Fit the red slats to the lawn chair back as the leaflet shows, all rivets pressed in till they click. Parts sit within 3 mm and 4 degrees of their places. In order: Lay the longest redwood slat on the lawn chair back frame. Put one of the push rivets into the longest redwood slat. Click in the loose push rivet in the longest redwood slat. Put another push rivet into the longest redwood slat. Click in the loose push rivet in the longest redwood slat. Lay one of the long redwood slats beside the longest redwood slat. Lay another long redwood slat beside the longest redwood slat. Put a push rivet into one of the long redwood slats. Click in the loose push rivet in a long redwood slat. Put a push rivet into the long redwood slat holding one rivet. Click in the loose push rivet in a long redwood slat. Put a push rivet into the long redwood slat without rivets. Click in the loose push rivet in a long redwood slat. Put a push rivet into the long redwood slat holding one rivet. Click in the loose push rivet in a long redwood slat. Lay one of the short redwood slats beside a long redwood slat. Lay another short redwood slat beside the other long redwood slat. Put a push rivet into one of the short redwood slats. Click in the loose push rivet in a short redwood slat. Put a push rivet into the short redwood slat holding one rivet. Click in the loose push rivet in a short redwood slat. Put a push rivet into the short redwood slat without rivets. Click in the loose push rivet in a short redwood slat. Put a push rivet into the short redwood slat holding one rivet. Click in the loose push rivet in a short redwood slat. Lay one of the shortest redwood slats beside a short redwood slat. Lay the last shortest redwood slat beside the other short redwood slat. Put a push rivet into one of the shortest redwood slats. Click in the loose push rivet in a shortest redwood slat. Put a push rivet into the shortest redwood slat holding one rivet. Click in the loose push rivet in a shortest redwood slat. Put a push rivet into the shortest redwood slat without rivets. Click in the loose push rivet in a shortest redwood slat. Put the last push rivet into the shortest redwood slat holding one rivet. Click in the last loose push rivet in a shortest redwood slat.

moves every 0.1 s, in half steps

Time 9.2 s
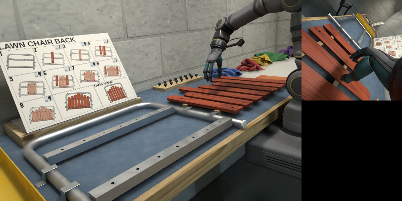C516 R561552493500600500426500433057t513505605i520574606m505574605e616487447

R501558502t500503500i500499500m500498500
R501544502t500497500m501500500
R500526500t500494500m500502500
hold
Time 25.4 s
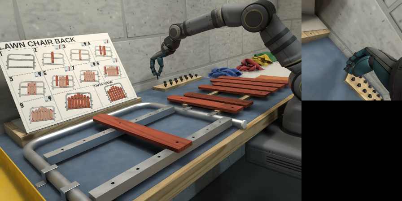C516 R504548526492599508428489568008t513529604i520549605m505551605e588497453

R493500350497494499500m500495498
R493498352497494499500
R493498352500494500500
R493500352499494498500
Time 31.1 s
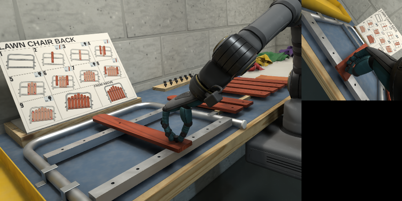C516 R510560378491599505416490553009t513529604i520549606m505551605e597497411

R501494502t500499500i500501500
R499486503494500492500t500498500i500502500m500502500
R497480504490498483500t500498500i500502500m500502500
R497480504489498481500t500497500i500504500m500504500
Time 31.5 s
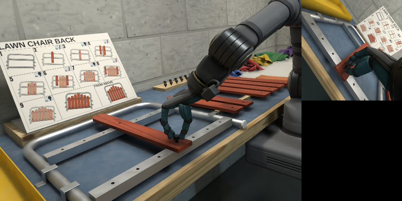C516 R510558378496600502415496553013t512527604i520552606m505554605e597497412

Ri500504500m500502500
R499494503t500498500
hold
Rt500499500
hold
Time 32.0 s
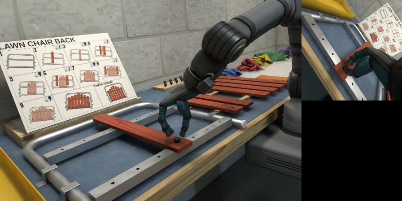C516 R510557378500600500415500552018t512524604i520555606m505555605e596497413

Rt500505500i500494500m500495500
R499502503500502500500
Ri500493500m500495500
R499504503t500504500i500493500m500495500
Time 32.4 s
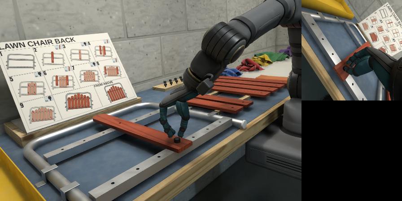C516 R510558378500600500415500553008t512529604i520549606m505550605e596497413

R501504502t500504500i500493500m500495500
R501508502t500504500i500494499m500495500
R501510502t500504500m500495500
R501512502t500504500m500495500
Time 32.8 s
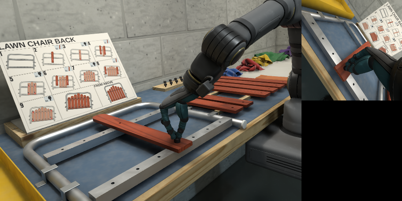C516 R509559378500600500415500553000t512533605i520542605m505545606e595497412

R501514502m500499500
R501518502t501505498i499497499m500497498
R501522502t501510496i498495498m500495497
R501524502t501512495i498495498m500493497
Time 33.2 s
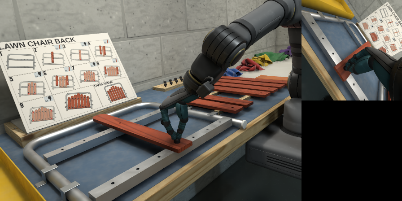C516 R509559378499600500415499553000t513533604i519540605m506545605e595497412

R499500503500500500500t501512496
hold
hold
R499500503
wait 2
R502494504
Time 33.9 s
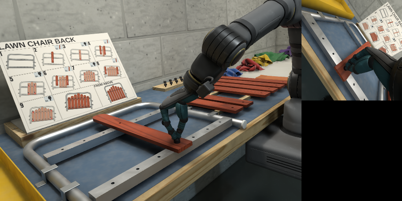C516 R509559377499600500415499553000t512535604i519540605m506541604e595497412

R502490504t501503499i500499500m499500500
R502488504
hold
hold
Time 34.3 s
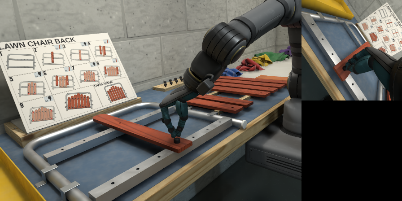C516 R510558378499600500415499553000t512535604i520541605m505542605e596497413

hold
hold
R498488505t501501499i500501500m500501500
R497476512500502500500t501493500i502511502m501509501
R493460537500504500500t500485501i501517501m501516501
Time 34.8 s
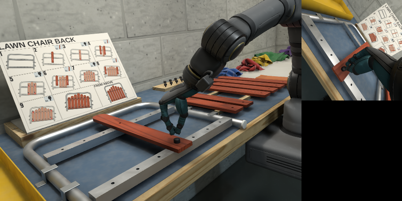C516 R509556378499600500415499553000t513534604i520543606m505544605e596497413

R487452566500508500500t500483501i500519500m500517501
R482456602499512498500t500487500m500513500
R481466627499514498500
R482482642500516500500
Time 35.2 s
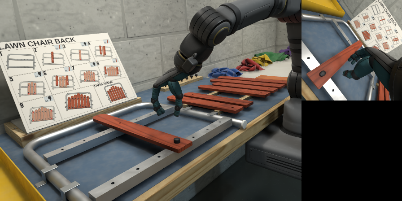C516 R507549394500600500419500559032t513517604i520562606m505562605e597494419

R484490647500516500500
R490496651500516500500
R495498651500516500500
R499498651500516500500
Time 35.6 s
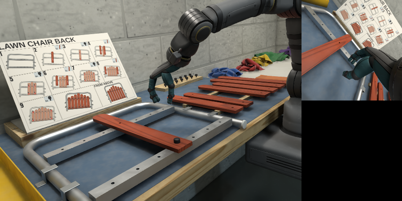C516 R505548415500600500424500565034t513516604i520562606m505563605e600491426

R503500649500514500500
R508500651502514499500
R512500650502514499500
R515498651500514500500
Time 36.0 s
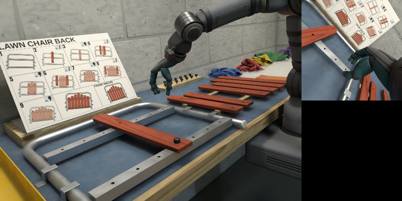C516 R506549442500600500430500571034t513516604i520562606m505563605e603489432

R518498649500512500500
R521498650500512500500
R525498650500510500500
R527498649500510500500
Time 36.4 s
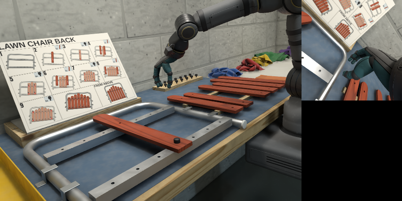C516 R509548466500600499435500576034t513516604i520562606m505563605e605489436

R531500647500510500500
R533500646500510500500
R534500645502510499500
R537498646502508499500
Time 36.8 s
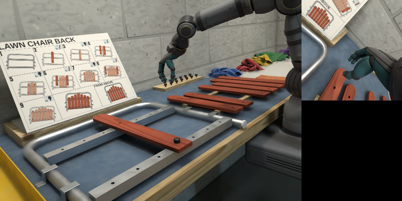C516 R514548489500600500439501579034t513516604i520562606m505563605e604489440

R539498646502508499500
R541498645501508502500
R541500645
R542500644501506502500
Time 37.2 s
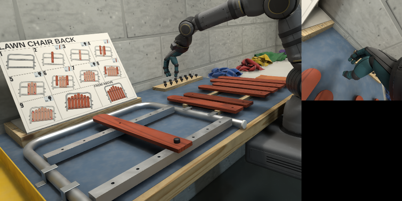C516 R520548510500600500442501581034t513516604i520562606m505563605e600490444

R542500644500506500500
R542498644
R542498644500504500500e460534564
R544500643501504502500
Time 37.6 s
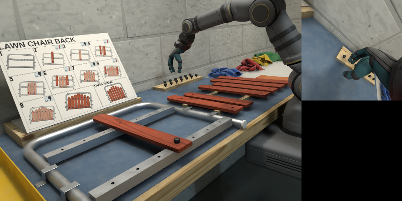C516 R527548536501600499444501583034t513516604i520562606m505563605e594495453

R544502643
R543508641
R543520639503502501500
R537538620
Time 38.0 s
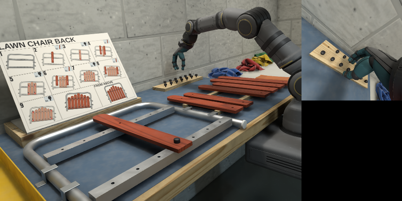C516 R534550558501600499445501584034t513516604i520562606m505563605e589503468

R531554596
R519556562
R510548535
R502528514
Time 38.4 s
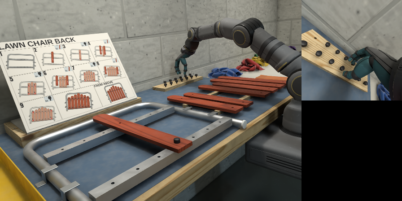C516 R537558569500600500446500584034t513516604i520562606m505563605e588512478

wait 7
R503500501
R502500499
hold
hold
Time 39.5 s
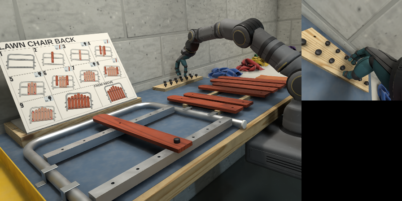C516 R537559569500600500446500584034t513516604i520562606m505563605e588512478

hold
hold
R498512496t500506500i500493500m500494500
R497524495497500499500t500512500i500488500m500489500
R497534493t500512500i500488500m500488500
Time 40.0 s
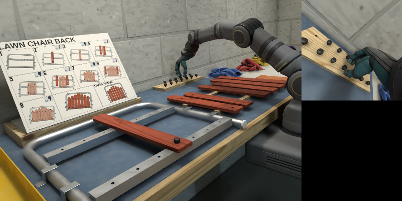C516 R537562568500600500446500584019t513523604i520555606m506556606e588512478

R498534496t500507500m500494499
R499526498t500503500m500496500
R500516500i500497499m500498499
Rt500505498i499496498m500496499
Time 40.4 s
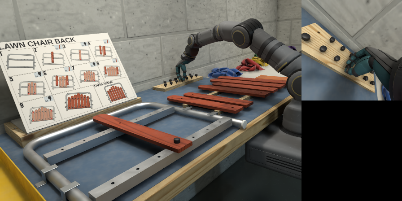C516 R537566568501600499446501584010t513527605i520549605m506551605e588512478

Rt501509497i499494498m500495498
Rt501510496
Rt501508497m499495498
Rt500507498
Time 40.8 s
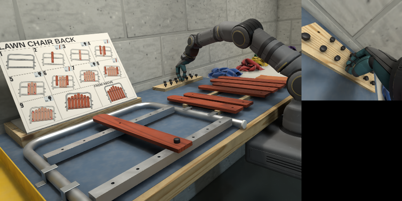C516 R537566568501600499446501584006t513530603i520547605m505550605e588512478

hold
hold
R500498500
R500490500
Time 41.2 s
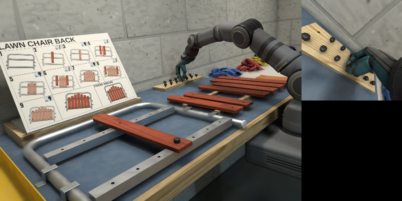C516 R537566568501600499446501584007t513529604i520547605m505550605e588512478

R500476500
R501458502t500505499i499498500m501496499
R501446502
R501456502
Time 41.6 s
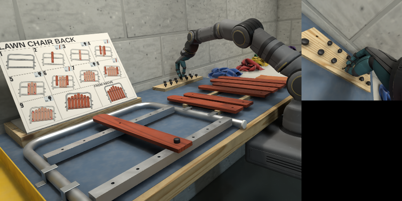C516 R537560568501600499446501584008t513528604i520547605m505550605e588512478

Rm500496498
R502490499t500504498i500499499m500497498
Rt500503499i500500499
Rt499502499m500498499
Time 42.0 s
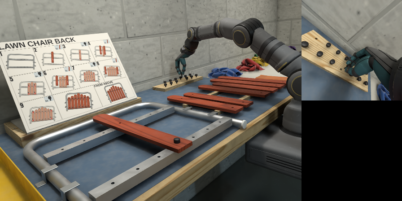C516 R537557568501600499446501584008t513528604i520547605m506550605e588512478

Rt500505499i499499500m500496499
R500494500t500506499i499498500
R498482496t500506498m500495498
R490468480501494502500t500506498
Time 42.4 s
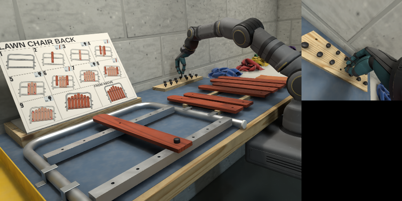C516 R537556568500600499446501584008t513529604i520547605m506550605e588512478

R481454456501488502500
R468452424500478500500
R454460396500470500500
R447476377500464500500
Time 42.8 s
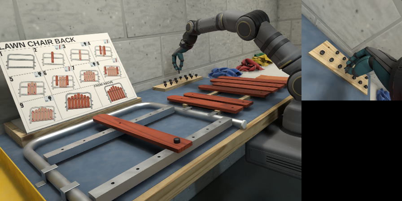C516 R532550558500600500438500578008t513529604i520547605m506550605e590505471

R442488366500462500500t500507498i499497499
R443496363500462500500t500508498m499494498
R441498364499462498500t500509497m499494497
R441500364497462499500
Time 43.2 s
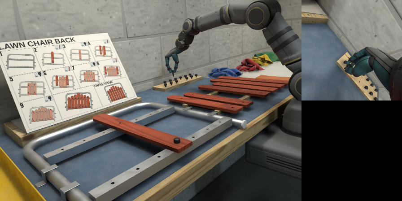C516 R522548533500600500421500561007t513529604i520547605m505550605e594497460

R441500364497462499500
R441500364498460501500
R441500364500460500500
R443500363500460500500
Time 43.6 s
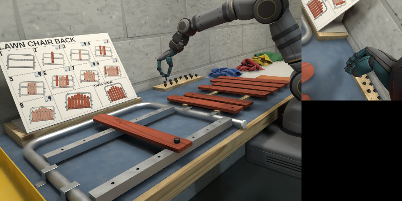C516 R512549511500600500409500543007t513529604i520547605m505550605e597493453

R441498364500462500500
R441498364498462501500
R441498364498462501500
R441500364498462501500
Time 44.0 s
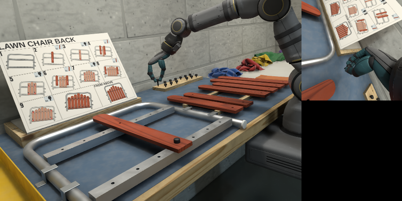C516 R502548489500600500403500522007t513529604i520547605m505550605e597492449

R442500366500462500500
R441500364500462500500e475508476
R441500364500460500500
R441500364498460501500
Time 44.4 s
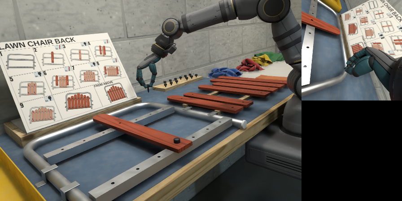C516 R494549469500600501400500504007t513529604i520547605m505550605e594493446

R442498366498460501500
R442500366498462501500
R443498363500462500500
R443500363500462500500
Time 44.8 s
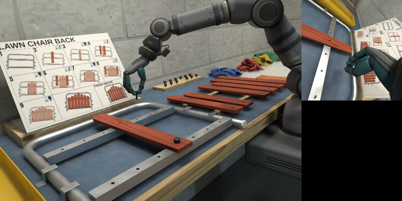C516 R483549444500600501402500479007t513529604i520547605m505550605e587496443

R442502366500462500500
R445508371498464501500
R451516384498466501500
R461522405498472501500t499508497
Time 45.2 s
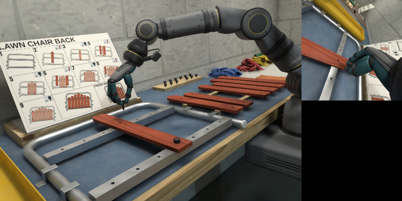C516 R474550424501600500408501460007t513529604i520547605m505550605e576504439

R474526437499482503500
R484522468499490503500
R494512487
hold
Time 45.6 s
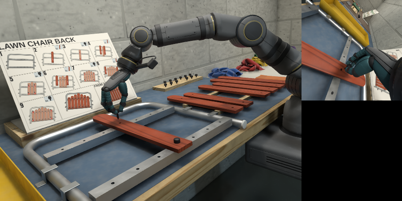C516 R471554417500600500411500454007t512529603i520547605m505550605e572509437

hold
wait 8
R502500504
R504504503
R505508502499500498500
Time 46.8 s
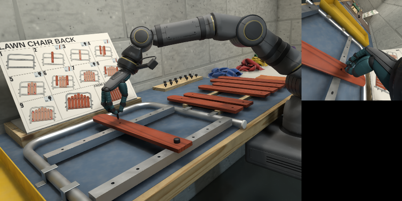C516 R472554417500600500411500454007t512529603i520547605m505550605e572509438

R505512502
R504514500
R503514501
R503512501
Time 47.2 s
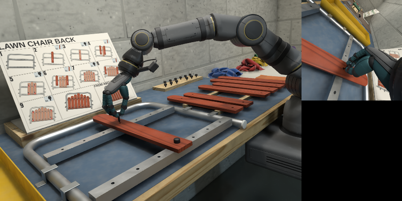C516 R472556417500600500411500454007t512529603i520547605m505550605e572508438

R504514503
R504514505
R502514504t500507498i499496498m500493496
R502514504
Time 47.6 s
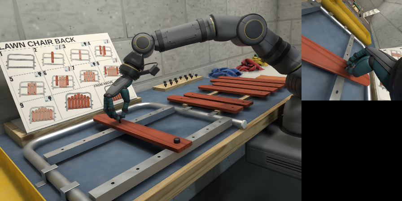C516 R472559418500600500411500454007t512529604i520547605m505549604e572508438

R501514502
R502510504
R501506502t500509498i500498500m500494498
hold
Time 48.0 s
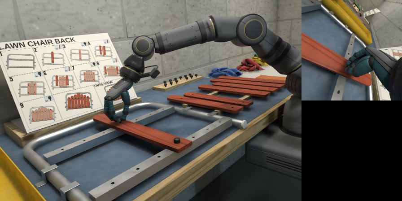C516 R472560418500600500411500454007t512528604i520547605m505549604e572508438

hold
hold
Rt499506498m500494497
Rt499505499i499498499m500495498
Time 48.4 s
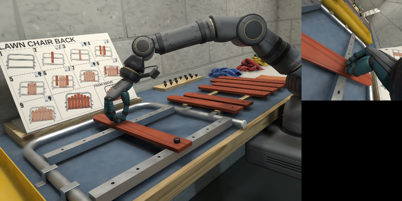C516 R472561417500600500411500454007t512528604i520547605m505550605e572508438

Rt500502499i500499499m500498499
R502496504501500502500t501500500i500501500m500501500
Rt500499500i500502500
R501494502t500499500i500502500m500502500
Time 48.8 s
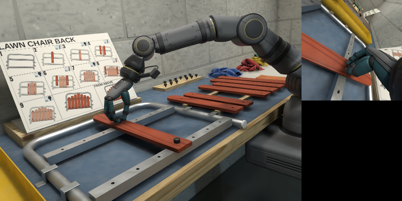C516 R473560418500600500411500454010t512527604i520548605m505551605e573508438

R501488502t500498500i500503500m500502500
R498478501t500496500i500504501m500504500
R501478502
Rt500498500i500505500m500502500
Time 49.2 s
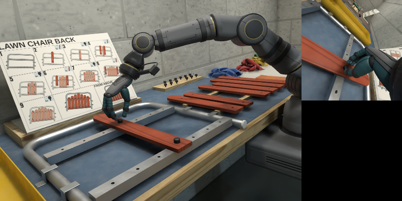C516 R472558418500600500411500454016t512524604i520552606m505554605e573508438

R501494502
hold
Rm501500500
hold
Rt500505500i500496500m501496500
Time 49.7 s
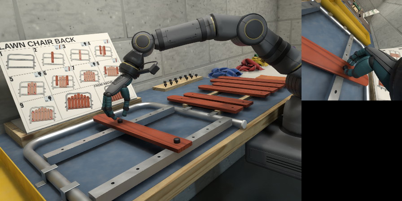C516 R472557418500600500411500454019t512523604i520555605m506555605e573508438

R500500500i500495500m500495500
R502502499i500495500m500495500
Rt500504500i500495500m500495500
R502504499t500504500i500495500m500495500
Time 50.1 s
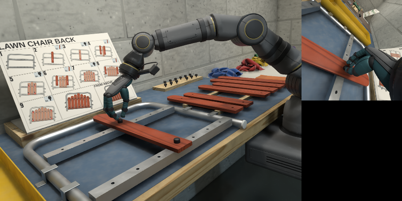C516 R472558417500600500411500454007t512529604i520549605m506549605e573508438

R500506500t500504500i500495500m500495500
R501510502t500504500i500494500m500495500
R501512502t500504500i500495500m500495500
R501512502t500505500
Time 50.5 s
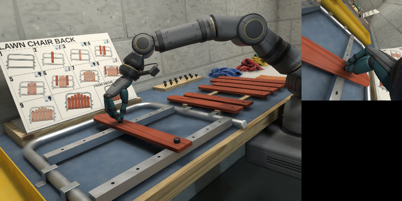C516 R472559417499600500411499454000t513533605i521543606m506544606e572508438

R502516504t500503499i499497499m500498499
R502520504t501508497i498496498m499495498
R502524504t501512496i498495498m499493497
R501526502t501513496i499495498m499492497
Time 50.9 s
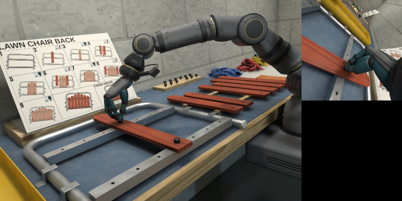C516 R472559417498600500411499454000t512533605i519540605m506544605e572508438

R499500503500500500500
R501500502499500498500
hold
R501500502499500498500i498497499
Rt501510496m499496498
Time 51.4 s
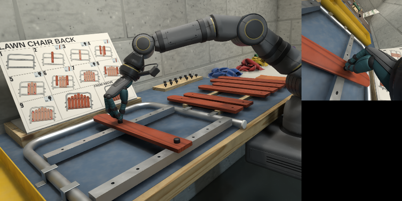C516 R472559417499600500411499454000t512535605i520540605m505541605e572508438

Rt501509497
R501500502i499497499m500497499
R502494504m500497498
R502490504
Rt501506498i500498499m500498499
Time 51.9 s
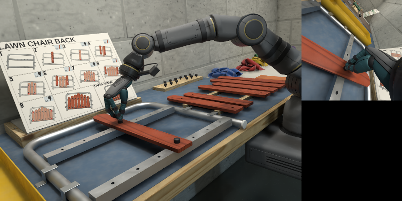C516 R472558417500600500411500454000t512536604i520541605m505541605e572508438

R501492502t501507498i499497499m500497499
hold
hold
Rt501506498i500499499m500498499
hold
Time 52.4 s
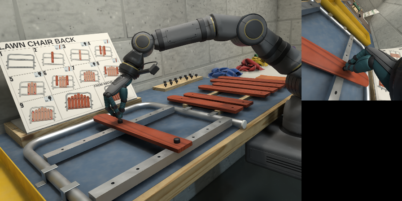C516 R472558417500600500411500454000t512535605i520541605m506542605e572508438

Rt501505498
Rt501504499i500501500m499499499
Rt501503499
R504490505t501498500i501507502m500505501
R506478508t500485501i503519503m501514501
